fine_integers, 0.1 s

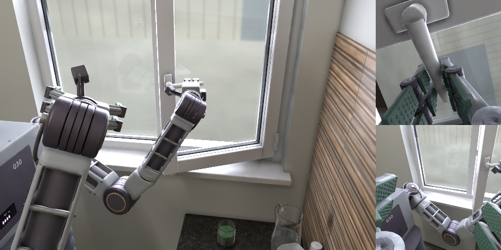R 401 -51 833, -40 89 -23, 88 30 -36, 112. L 551 445 728, -13 99 -1, -1 1 100, 16. Camera 709 -621 1077, -14 89 -43, 99 16 0
40106,-5142,83272,-12725,-13320,-5480,11192,55080,44497,72804,1550,-21674,-21491,1630

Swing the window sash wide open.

39993,-5408,83350,-12717,-13319,-5508,11194,56057,42295,73086,2255,-21304,-21606,4550
